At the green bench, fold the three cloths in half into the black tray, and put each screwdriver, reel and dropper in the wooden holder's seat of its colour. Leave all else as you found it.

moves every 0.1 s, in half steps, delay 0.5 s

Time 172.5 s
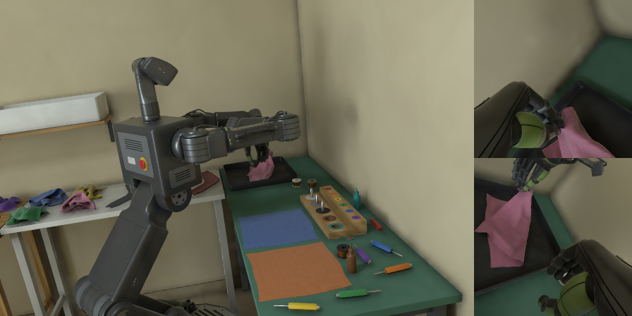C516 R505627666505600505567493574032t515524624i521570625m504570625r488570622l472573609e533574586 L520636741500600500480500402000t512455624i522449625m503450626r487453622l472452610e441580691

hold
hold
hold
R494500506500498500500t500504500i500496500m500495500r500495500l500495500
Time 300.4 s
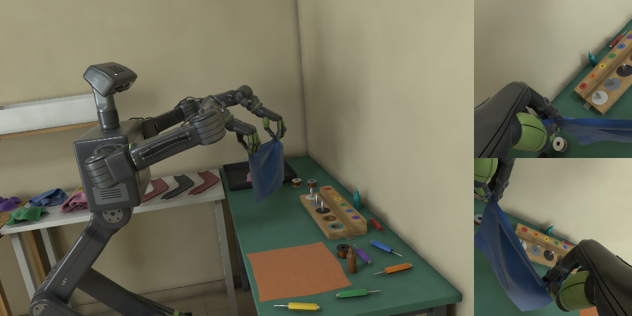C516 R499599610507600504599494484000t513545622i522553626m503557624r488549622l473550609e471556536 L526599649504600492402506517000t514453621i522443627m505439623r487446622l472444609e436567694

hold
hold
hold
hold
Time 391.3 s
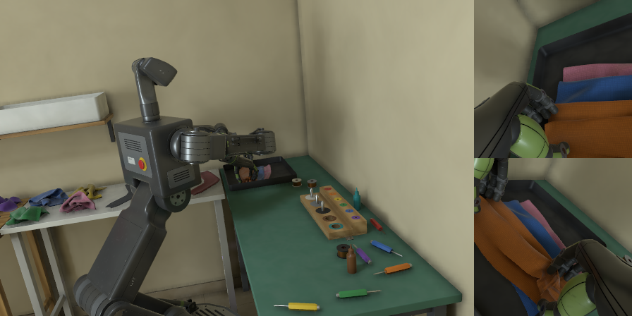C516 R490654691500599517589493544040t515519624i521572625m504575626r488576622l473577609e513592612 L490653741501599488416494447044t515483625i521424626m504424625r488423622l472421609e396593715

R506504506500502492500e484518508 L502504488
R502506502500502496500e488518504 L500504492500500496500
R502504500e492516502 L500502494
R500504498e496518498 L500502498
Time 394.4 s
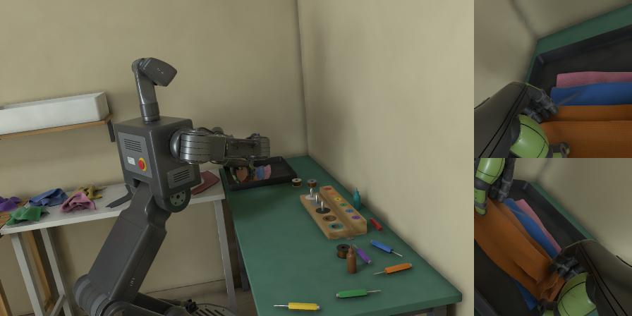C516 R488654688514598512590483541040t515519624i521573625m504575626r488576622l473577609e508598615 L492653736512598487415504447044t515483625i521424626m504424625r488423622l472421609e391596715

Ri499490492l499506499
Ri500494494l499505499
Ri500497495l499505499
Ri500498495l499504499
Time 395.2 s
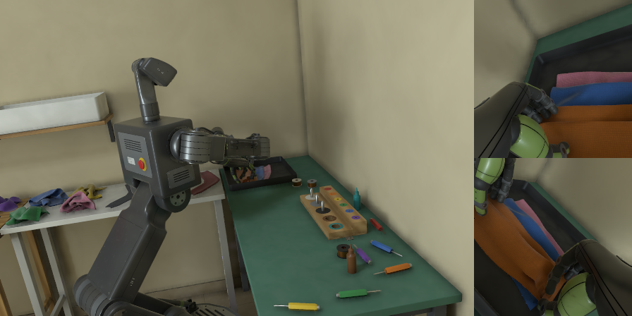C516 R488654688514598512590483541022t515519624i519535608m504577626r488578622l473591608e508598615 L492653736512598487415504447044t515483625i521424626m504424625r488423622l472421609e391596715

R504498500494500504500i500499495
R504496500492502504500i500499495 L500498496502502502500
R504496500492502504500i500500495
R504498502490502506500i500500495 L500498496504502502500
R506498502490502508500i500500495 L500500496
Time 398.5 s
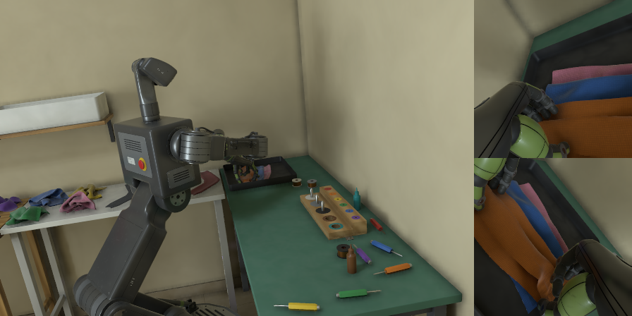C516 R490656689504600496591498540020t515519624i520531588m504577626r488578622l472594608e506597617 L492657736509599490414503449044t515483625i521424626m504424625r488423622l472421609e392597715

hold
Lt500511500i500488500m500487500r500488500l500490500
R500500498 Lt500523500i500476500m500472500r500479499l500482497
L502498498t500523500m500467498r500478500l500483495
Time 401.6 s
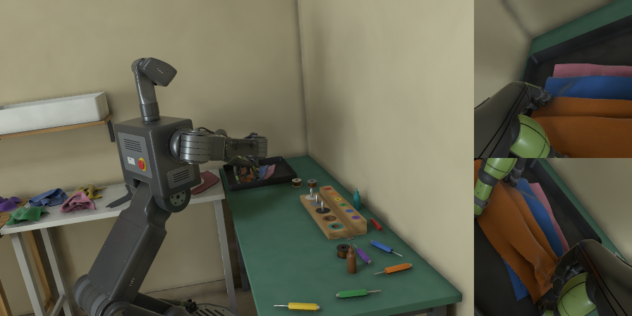C516 R491658689504600496591498540020t515519624i520531588m504577625r488578622l472594608e506598617 L494657735509599491414503449096t515508624i521398625m505398625r487398622l473401605e395597714

R500482494l500499500 L500484496502502498500t500497500i500504500m500504500r500504500l500503500
R500482494502500500500l500499500 L500484496t500493500r500505500l500505500
R500482492506502500500 L500488494504502496500t501476496i500512498m500507498r500506500l500505500
R500482490506502500500 L500490490504502494500t500494499i500504499m500503499r500506500l500505500
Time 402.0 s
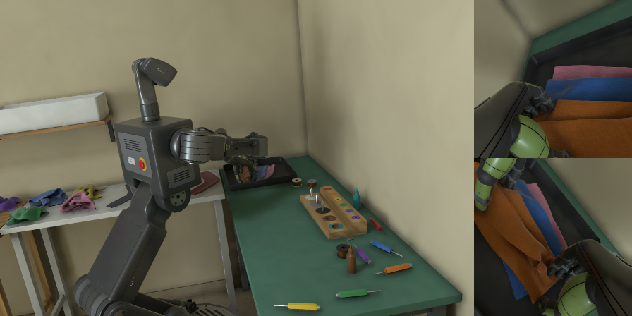C516 R491656689504600496591498540035t515522624i521570625m504573625r488571622l472576609e506596617 L495655735509599491414503449060t515491625i521416626m504415625r488414622l473415610e395596715

R500482490506500502500 L500496490506504494500t499507500i500497500m500498500r500498500l500497500
R500484490508500502500e514486492 L502498490506504494500r500496500
R500486490508502500500e512482494 L502502492504504496500
R502488490e508486496 L500504494504504498500
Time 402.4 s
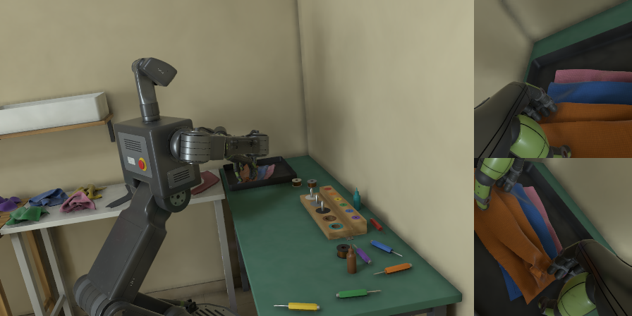C516 R491653689504600497591498540035t515522624i521571625m504572625r488572622l472574609e507595616 L495653735510599491414504450051t515486625i521420626m504420625r488420622l473419609e394596715

R502490492502500500500e506488498 L498508494502502498500
R500490494502500500500 L500512494
R498492496 L500512496
R500494496 L500510498
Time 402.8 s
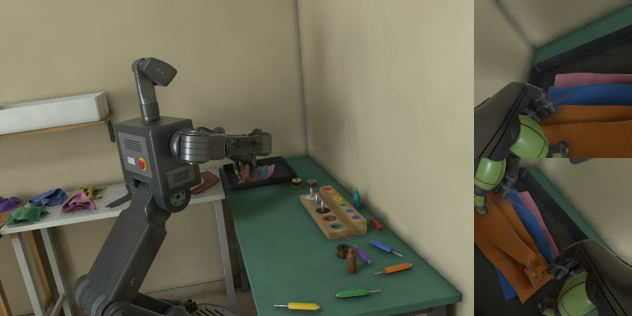C516 R491649687503600503592496539035t515522624i521571625m504572625r488572622l472574609e511592614 L495652733514599495413510453049t515485624i521421625m504421625r488421622l473418610e392596715

L500506498
R500496498 L500502498
L500500498
hold
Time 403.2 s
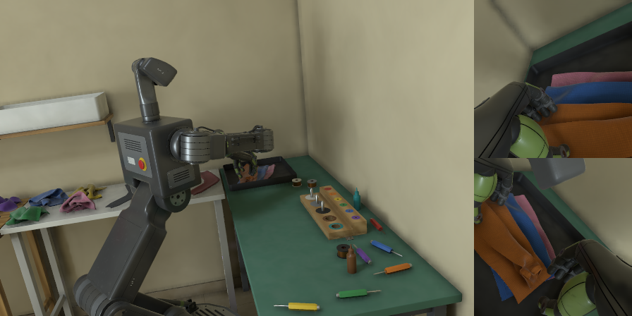C516 R491647686504600505592495539035t515522624i521571625m504572625r488572622l472574609e512590614 L495654733515599496412512454050t515486624i521421625m504420625r488420622l473418609e392597715

hold
hold
hold
L500500498
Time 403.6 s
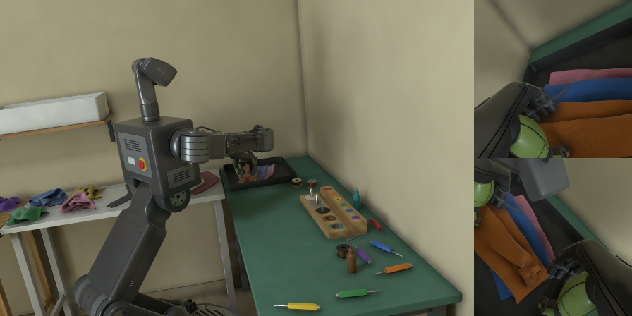C516 R491647686504600505592495539035t515522624i521571625m504572625r488572622l472574609e512590614 L495656733515599496412512454050t515486624i521421625m504420625r488420622l473418609e392598714

Lt501499501
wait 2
L500502498t501513500i500488500m500488500r500487500l500489498
L502504500502500498500t501527498i500480501m500478500r500481500l499481495
L504504502t500529496i500484501m500481500r500483499
L504506502500500502500t500523495i500491500r500489499
L504504502498500502500t500511496i500496499l500498499
L504500500498500502500t499504498
L504500500t499498500
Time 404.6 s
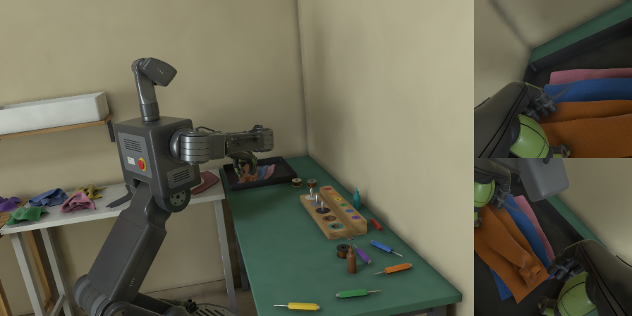C516 R491647686504600505592495539035t515522624i521571625m504572625r488572622l472574609e512590614 L495656733515599496412512454055t515487625i521417625m504417625r487417622l473415609e392598714

L506498500500500500500t499495502
L506498500498500502500t499492503
L506500500t499490503
L506502502t500489503
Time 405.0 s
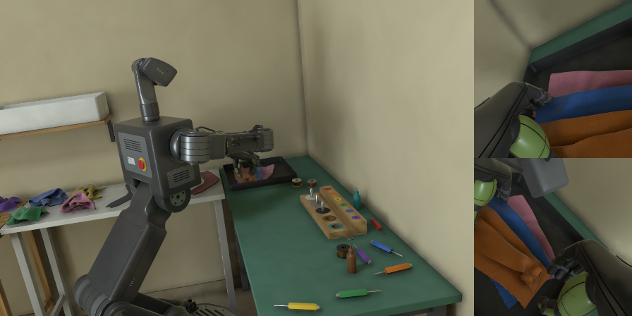C516 R491647686504600505592495539035t515522624i521571625m504572625r488572622l472574609e512590614 L497657734515599495412511454096t516517621i521399626m504399625r487398621l472400605e394598714

L506502502500500502500t500490503
L506502500498500502500t500491502
L506502500t500494501
L504502502t499497500
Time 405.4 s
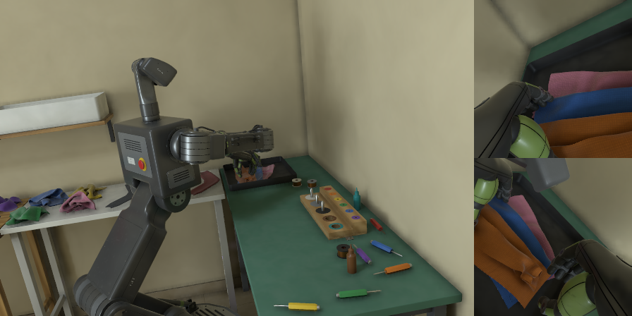C516 R491647686504600505592495539035t515522624i521571625m504572625r488572622l472574609e512590614 L498657735513599494412509454096t515514622i521398625m504398625r487398621l472399604e396598714

L504502502500500500500t499499500
L504502500
hold
L500502498500500498500
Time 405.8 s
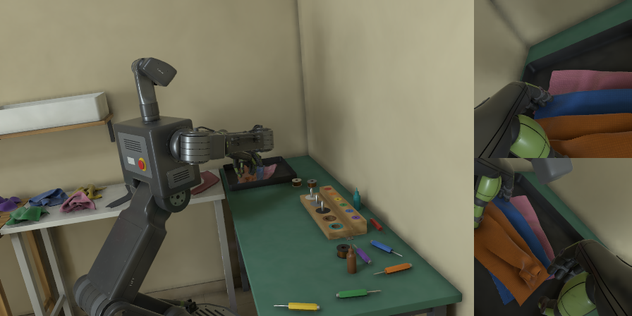C516 R491647686504600505592495539035t515522624i521571625m504572625r488572622l472574609e512590614 L499657735511599492412507454093t515506624i521398625m504398625r487398621l472399604e399598714

hold
hold
L500498498
L498494498
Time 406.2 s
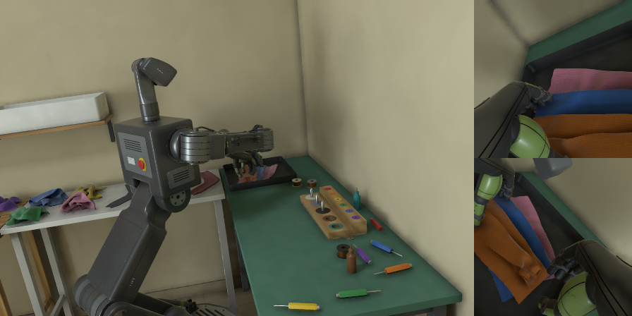C516 R491647686504600505592495539035t515522624i521571625m504572625r488572622l472574609e512590614 L500657736511599492412506454093t516506624i521398625m504398625r487398621l472399604e400598713

L496484500502498500500
L494476502
L492472504502498500500t500502500
L486470508504496502500t500504500
L484470512504496502500
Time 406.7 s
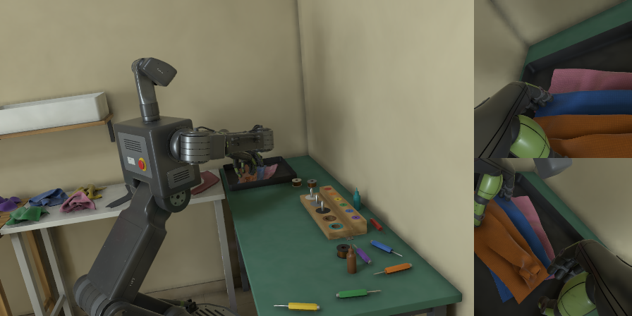C516 R491647686504600505592495539035t515522624i521571625m504572625r488572622l472574609e512590614 L500657736511599491412506454093t515506624i521398625m504398625r487398621l472399604e400598713

L482474512504496502500
L484476510504496502500
L486478508504496502500
L490484506
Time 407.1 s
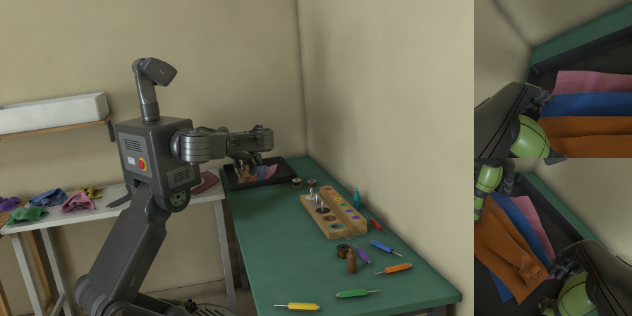C516 R491647686504600505592495539035t515522624i521571625m504572625r488572622l472574609e512590614 L499653737511599492412506453091t515505624i521398625m504398625r487398621l472399604e398596714

L494490504502498502500
L498494500
hold
hold
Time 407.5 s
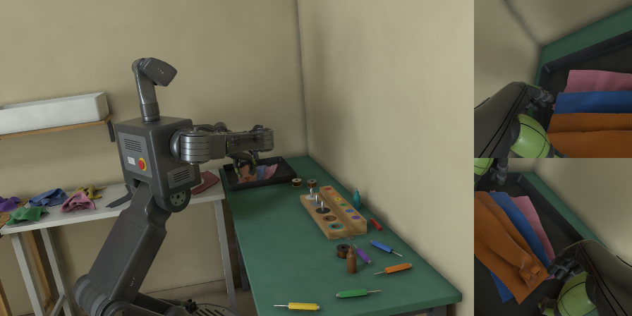C516 R491647686504600505592495539035t515522624i521571625m504572625r488572622l472574609e512590614 L495648740510599496414506450095t515508624i521398625m504398625r487398621l472399604e395593716

hold
Lm500501500
Lt500501500i498499500m500515499r500508501l500501501
Lt500502499i496498499m500539486r500531495l502520506
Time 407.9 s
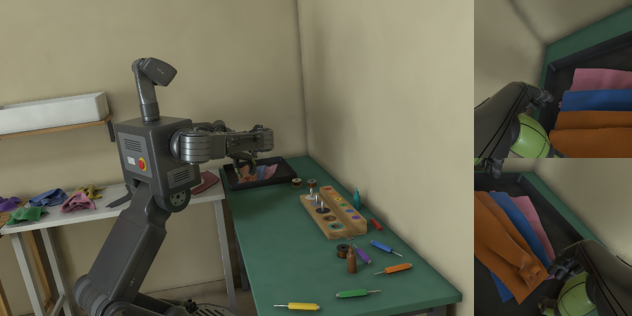C516 R491647686504600505592495539035t515522624i521571625m504572625r488572622l472574609e512590614 L494646742508600497414506449095t515508624i521398625m504398625r487398621l472399604e394592716

Lt500503499i495497499m502551464r502557471l506550496
Lt500503499m503538453r503550454l507558469
Lm502516467r502525454l504536452
Lr501505474l502510465
Lm500500496l500499485
Lr500499497l500499496
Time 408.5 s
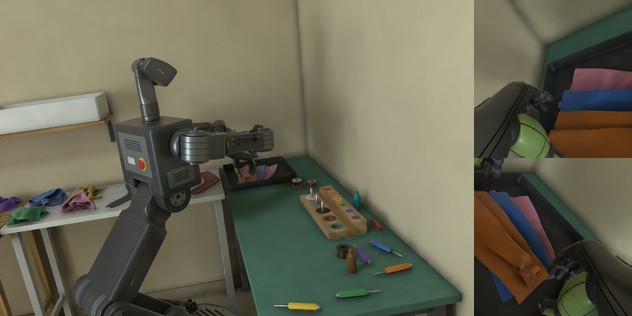C516 R491647686504600505592495539035t515522624i521571625m504572625r488572622l472574609e512590614 L494646742508600497414506449087t515510624i519397625m504419622r487411621l472405607e394592716

Lm500500499l500499497
hold
Rt500498501i500504501m500497499
Rt500489502i499514502m500485490r500493497l501496499
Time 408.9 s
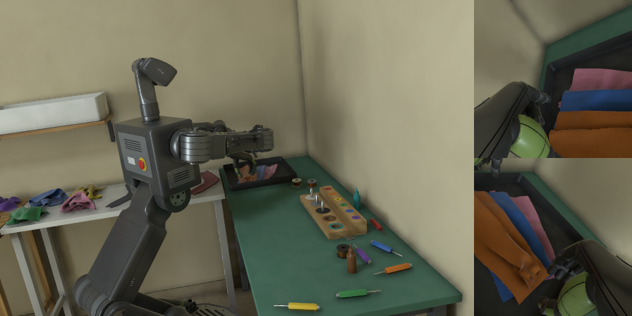C516 R491647686504600505592495539035t515522624i521571625m504572625r488572622l472574609e512590614 L494646741508600497414506449071t515512623i516396624m506456576r490460569l479462565e394592716

Rt500477501i496525500m501474471r501474479l504481492
Rt500472498i495527497m502478460r502469458l507468475
Rt501478497i496519497m502489464r503481454l505471461
Rm501499481r501495469l502488464
Rt500495499m500500492l500498478
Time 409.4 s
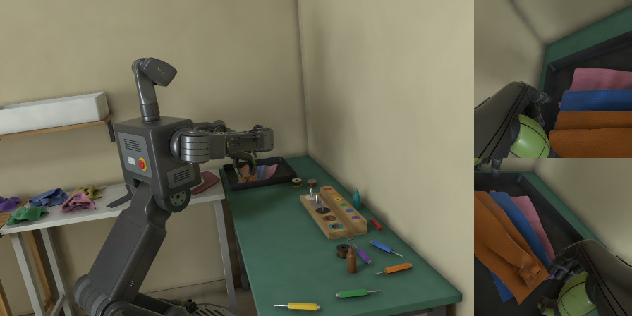C516 R491647686504600505592495539037t515520625i521574626m504569624r488571622l472574609e512590614 L494646741508600497414506449071t515512623i516396624m506456574r490460566l478461560e394592716

Rm500500497r500501496l500501491
Rl501500496
hold
hold
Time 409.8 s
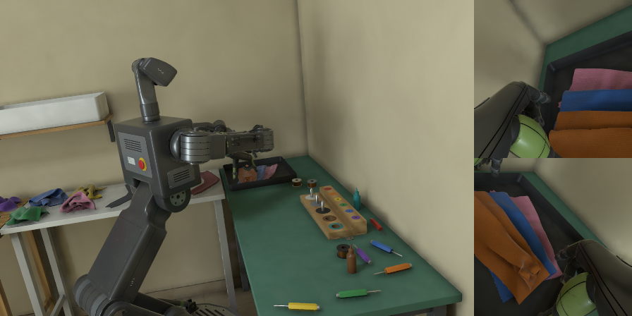C516 R491647686504600505592495539069t515490624i516605624m506543579r490539574l479538575e512590614 L494646741508600497414506449071t515512623i516396624m506456574r490460566l478461560e394592716

hold
hold
hold
hold
hold
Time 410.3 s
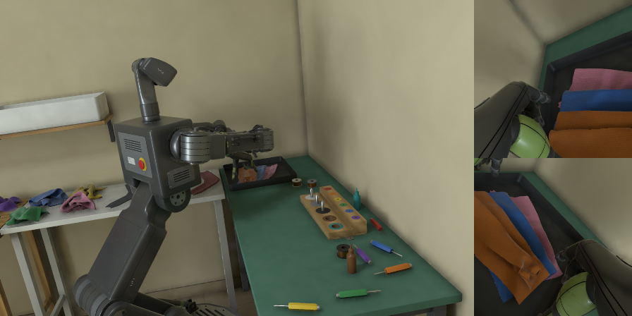C516 R491647686504600505592495539071t515488623i516604624m506544575r490540566l479539560e512590614 L494646742508600497414506449071t515512623i516396624m506456574r490460566l478461560e394592716

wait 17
Rt500504501i500498500 Lt500496501i499502500
R500498500t500514501i499488501 L498498498t500483502i499512501
R502498502i499488500 Li500512500
R502498504t500511500i500491499 L498498498502500498500t500488500i500509499
R504498508500498500500t500511500i500491500 L498498500t500491499i500509499
R504496508t500513500i500487500 L498500500502500498500t500490499i500513500
R504498508t500512500i500488500 L500500498502500498500t500488500i500513500
R504498508502498500500t500511500i500489500 L500498498502500498500t500489500i500512500
R504498508t500509500i500495500 L498498498502500498500t500491500i500505500
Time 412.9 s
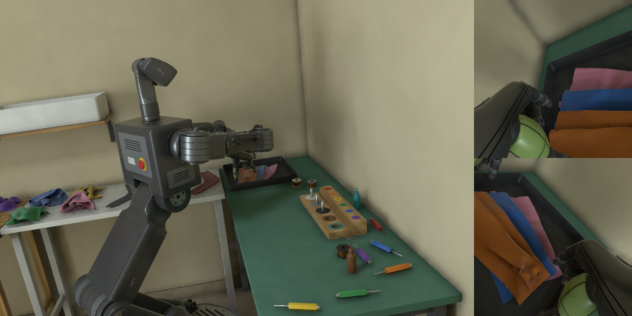C516 R491647686504600505592495539053t515500625i515592626m506544575r490540566l479539560e512590614 L493646742508600497414506449051t515498625i515408626m506456574r490460566l478461560e394592716

R506498508t500507500i500495500 L498500498502500498500t500493500i500504500
R504498510500498500500t501502499i501494499 L498500500502500498500t500498500i500504500
R504498510t501514496i502480495m500500497r500500498l500501498 L498500500502500498500t500501500i500501500
R504498508t500506499i500494499m500500499r500500499l500501500 L498500500502500498500t501492498i501509498m500500499r500500499l501500499
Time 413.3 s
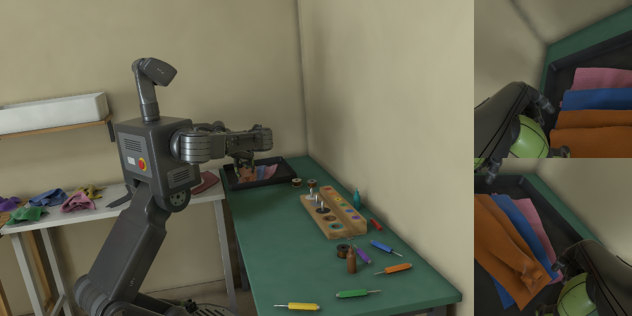C516 R492647689503600505592495540030t515515624i515577625m506544575r490540566l479539560e511590615 L493646742510599499415508449029t515484624i515424625m506456574r490460566l478461560e393592716

R504496508500498500500t501516496i502487496m500500498r500500498l500501498 L498498500504500498500t501498500i500501500m500500501r500501500l501500500
R504496508t500494502i499510502m500500502r500500501l500500501 L498498500t501491498i501509498m500500499r500500499l500500499
R504498508502498500500 L498500498t500502501i500498501m500500501r500500501l500500501
R504498508t499490503i498511503 L498500498502500498500t500493499i500507499m500500499r500500499l500500499
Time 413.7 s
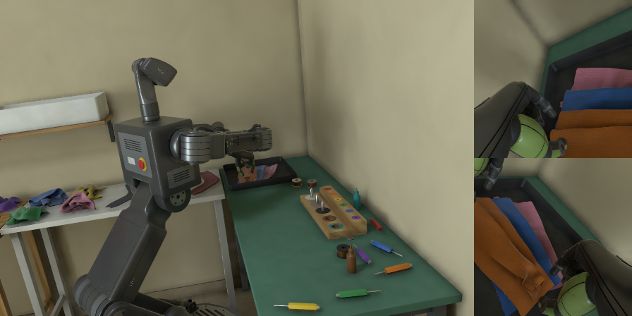C516 R493647691503600505591495541019t515523624i515571625m506544574r490540566l479539560e510590615 L493647743511599500415510449019t515477624i515429625m506456574r490460566l478461560e392593716

R504498508i499503501 L498500500t499505501i499495501m500500501r500500501l501500500
R504498508500498500500 L498498500502500498500
R502498506 L498498498l500500501
R502498502 L500498498502500500500
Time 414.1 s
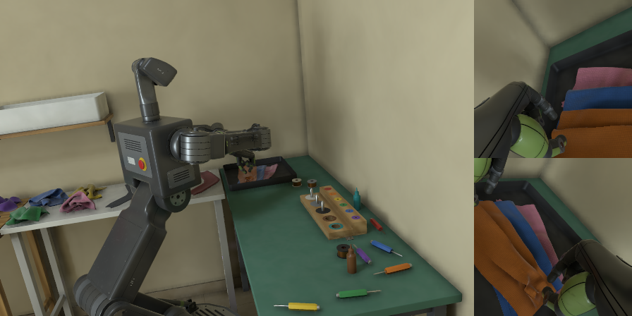C516 R494647694503600505591495542002t516535622i517559623m506543573r490540565l479540558e509589616 L493647743513599502415512449012t515472623i516434624m506456574r490460565l479461559e392593716

R500498500
R500498500 L500498496
R500500498 L500500496
R500504496 L498504496
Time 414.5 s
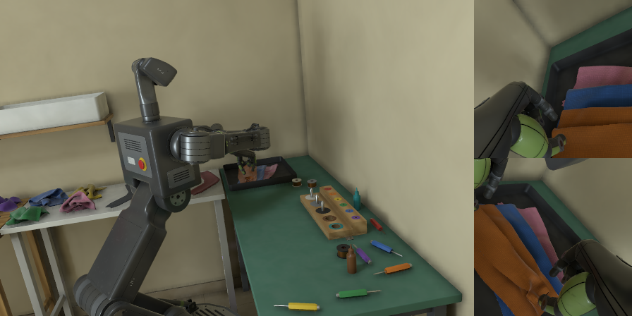C516 R495647696503600505590495543017t515525625i515569625m506543574r490540566l479539560e509589617 L492648744514599503415514449014t515473624i515433625m506456574r490460566l479461559e391593716

R500508496 L500508498
R500510498 L500510498
R500510498 L500510496
R500510498 L498510498
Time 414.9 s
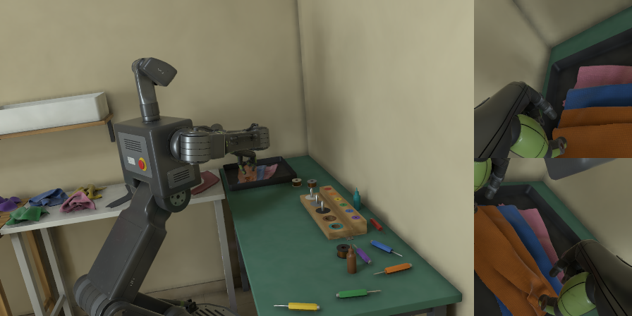C516 R495647697503600505590495543017t515524625i515569625m506543574r490540566l479539560e508589617 L492648744514599504415514449017t515476624i515431625m506456574r490460566l478461560e391594716

R500512496 L500510498
R500510496 L500510498
R500508498 L500508496
R500504498
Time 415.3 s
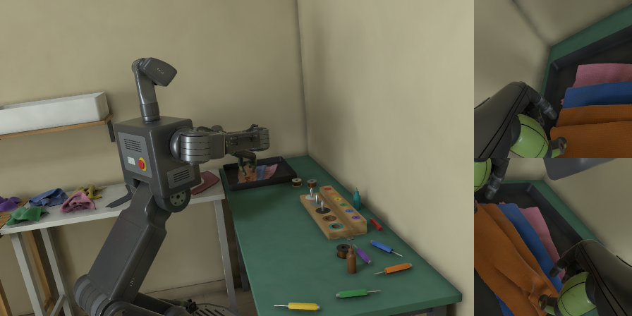C516 R495649697503600505590495543017t515524625i515569625m506543574r490540566l479539560e508590617 L492650744514599504415514449017t515476624i515431625m506456574r490460566l478461560e391594716

R500502498 L498500498
L498500498
hold
hold
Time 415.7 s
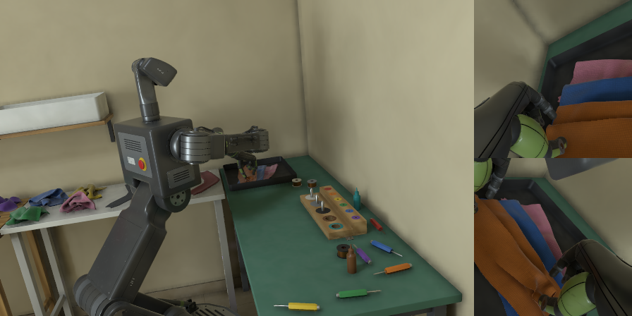C516 R495652697503600505590495543017t515524625i515569625m506543574r490540566l479539560e508591617 L492653744514599504415514449017t515476624i515431625m506456574r490460566l478461560e391596715

hold
hold
hold
L500494496
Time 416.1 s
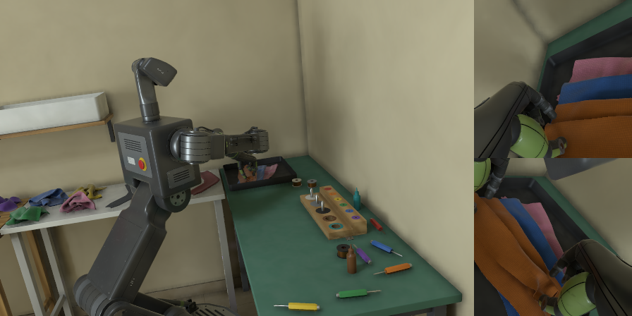C516 R495653697503600505590495543017t515524625i515569625m506543574r490540566l479539560e507592617 L492654744514599504415514449017t515476624i515431625m506456574r490460566l478461560e391596715

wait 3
L500498498
hold
R498498496 L500500496
R498500496 L498502496
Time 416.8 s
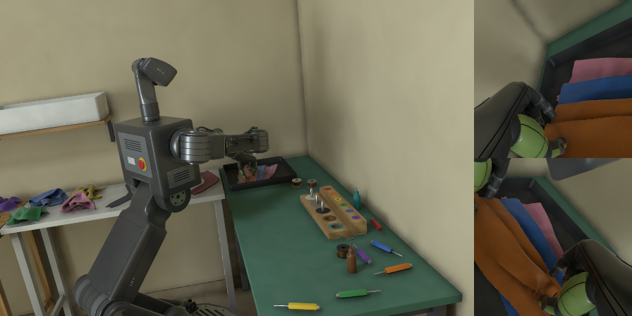C516 R495653697503600505590495543017t515524625i515569625m506543574r490540566l479539560e507592617 L492654744514599504415514449017t515476624i515431625m506456574r490460566l478461560e391596715

R498502496 L498504496
R500502496 L498504498
R498502496 L498504498
R498502496 L498504498
L498502498
R500500496
L498498498
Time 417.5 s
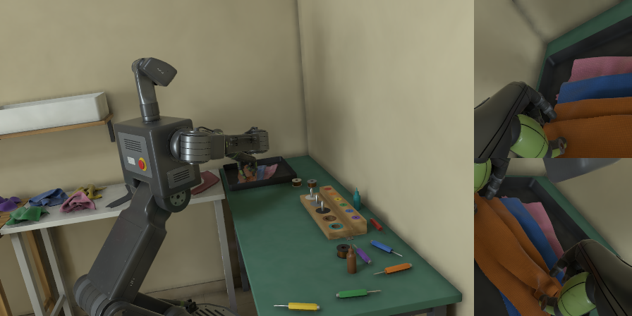C516 R495654697503600505590495543017t515524625i515569625m506543574r490540566l479539560e507592617 L492655743514599504415514449017t515476624i515431625m506456574r490460566l478461560e391597715

hold
hold
hold
Rt500507500i500495500 Lt501495500i500504500
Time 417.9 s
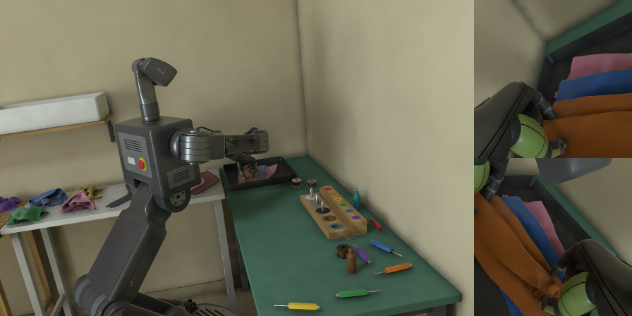C516 R494655696503600505590495543017t515524625i515569625m506543574r490540566l479539560e507593617 L492656744514599504415514449017t515476624i515431625m506456574r490460566l478461560e391597715

hold
Rt500507500i500495500 Li500504500
Rt500506500i500495500 Lt500497500i500504500
Rt500505500i501495500 Lt500497500i500504500
Rt500506500i501495500 Lt500497500i500504500
Rt500506500i501495500 Lt499497500i500504500
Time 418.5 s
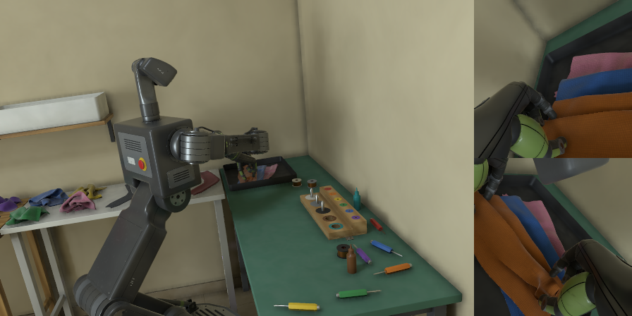C516 R494655696503600505590495543015t515526625i515568625m506543574r490540566l479539560e507593617 L491656744514599504415514449016t515475624i515432625m506456574r490460566l478461560e391597715

Rt500506500i500495500 Lt500497500i501504500
Rt500507500i500495500 Lt500497500i501505500
Rt500506500i501494500 Lt500496500i500505500
Rt500506499i501494499 Li500505500
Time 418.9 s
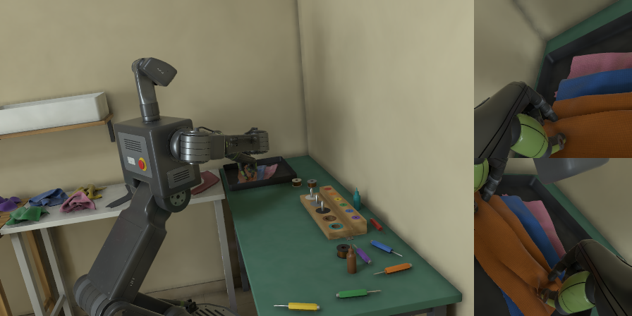C516 R494655696503600505590495543003t515535625i515561626m506543574r490540566l479539560e507593617 L491656744514599504415514449008t515469624i515437625m506456574r490460566l478461560e391597715

Ri501493498 Lt500496500i501505500
Rt500507498i500495498 Lt500496500i501505499
Rt501513496i502489496m500500498r500500499l500500499 Lt500496500i501505499
Rt502520493i503483494m500500497r500500497l501500497 Lt500495500i501505499
